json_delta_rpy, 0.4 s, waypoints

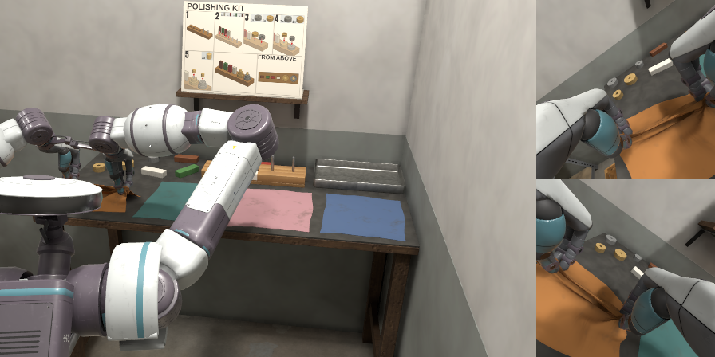R 769 -42 853, 0 0 -100, 98 -21 0, 0, tips 20 45 154, 26 64 155, 6 64 154. L 818 130 860, 0 1 -100, -98 21 0, 0, tips 21 -50 152, 29 -68 155, 6 -72 153. Base. Camera -729 -361 1582, 90 -9 -43, -9 -100 3

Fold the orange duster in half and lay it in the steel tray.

{"right": {"position": {"x": 1.7, "y": -0.8, "z": 30.0}, "rotation": {"roll": -0.1, "pitch": 0.0, "yaw": 0.0}, "thumb": {"thumb_x": 4.0, "thumb_y": 26.6, "thumb_z": -9.0}, "index": {"index_x": 1.9, "index_y": -18.2, "index_z": -6.6}, "middle": {"middle_x": 0.6, "middle_y": -6.8, "middle_z": -3.4}}, "left": {"position": {"x": -1.1, "y": 0.2, "z": 18.7}, "thumb": {"thumb_x": 2.4, "thumb_y": -17.7, "thumb_z": -6.9}, "index": {"index_x": -0.4, "index_y": 14.5, "index_z": -6.2}, "middle": {"middle_x": 0.1, "middle_y": 1.1, "middle_z": -0.4}}}
